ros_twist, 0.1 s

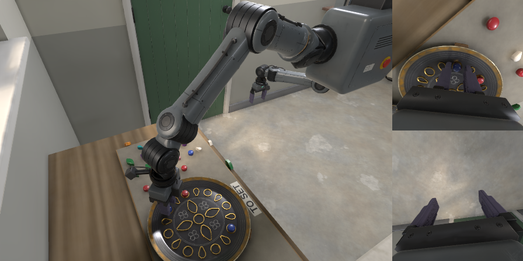R 528 -81 577, 0 0 -100, 0 100 0, 94. L -105 823 822, 0 0 -100, 69 -72 0, 30. Base. Camera -474 922 1410, 68 -36 -64, -47 -88 -1

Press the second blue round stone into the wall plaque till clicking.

right_twist: {linear: {x: 0.000, y: 0.000, z: 0.000}, angular: {x: 0.00, y: 0.00, z: 0.00}}
right_gripper: {position: 0.094}
left_twist: {linear: {x: 0.030, y: -0.035, z: 0.011}, angular: {x: 0.00, y: 0.00, z: 0.00}}
left_gripper: {position: 0.030}
cmd_vel: {linear: {x: 0.000, y: 0.000}, angular: {z: 0.00}}
